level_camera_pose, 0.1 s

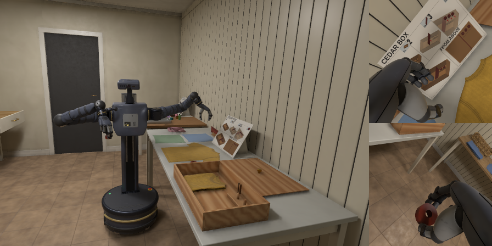R -501 411 1431, 0 100 0, 60 -1 -80, 38, tips 17 20 124, 24 73 126, 6 73 125, -10 43 56, -22 42 51. L 193 352 1863, 0 100 -1, -100 0 6, 50, tips 15 -14 124, 21 -79 125, 4 -79 125, -12 -80 122, -27 -82 109. Base. Camera 605, 1 21 98, 100 -4 0
R375603608500600500560499420038t500500500i500500500m500500500r500500500l500500500 L548588716500600499400500506050t500500500i500500500m500500500r500500500l500500500 B500500500

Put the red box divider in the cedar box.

R375603607500600500560500420022t499509499i499495499m500495499 L548588715500600500400500506050m500501500 B490500500
